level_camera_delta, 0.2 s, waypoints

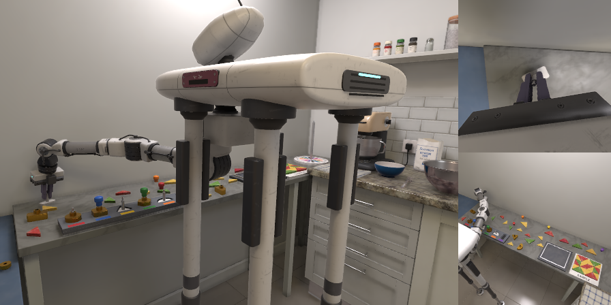R -777 426 1145, -22 97 14, 57 1 82, 10. Base. Camera 1320, 0 19 98, 100 -2 0

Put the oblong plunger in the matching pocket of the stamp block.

R508478501500503500490 B500500500
